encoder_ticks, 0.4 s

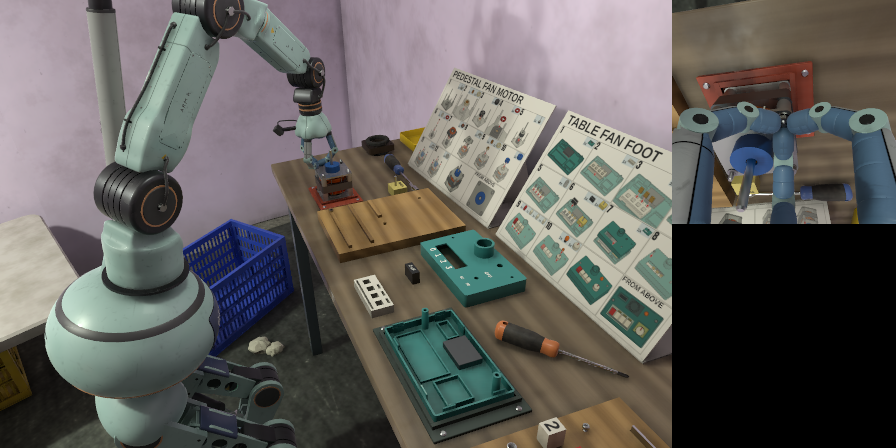R joints -39 24 98 -9 50 -8, 377 313 84, 0 0 -100, 61 79 0, 5, tips 0 -12 133, 10 6 133, -7 4 133. Torso joints 190. Base. Camera 107 -934 633, 20 84 -50, 95 -29 -9
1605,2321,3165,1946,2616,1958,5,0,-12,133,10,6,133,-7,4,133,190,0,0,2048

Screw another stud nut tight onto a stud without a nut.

1604,2321,3165,1946,2614,1638,12,0,-15,134,13,8,133,-10,6,133,190,0,0,2048
